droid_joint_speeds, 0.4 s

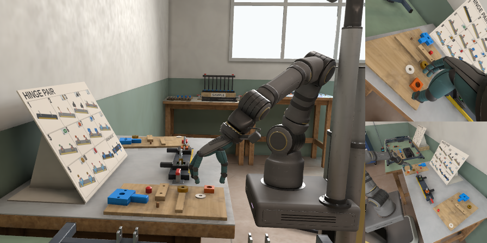R joints 41 -23 93 114 -10 42 61, 320 323 43, 0 0 -100, 100 5 0, 50, tips 13 8 105, 20 70 106, 5 71 105. Torso joints 403. Base. Camera 336 1143 327, 7 -98 -17, -100 -7 2

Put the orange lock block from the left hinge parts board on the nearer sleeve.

[0.24, -0.03, 0.30, -0.03, -0.13, 0.07, 0.35, 0.50, 0.000, 0.013, 0.000, 0.000, -0.011, 0.000, 0.000, -0.013, 0.000, -0.001, 0.000, 0.000, 0.000]
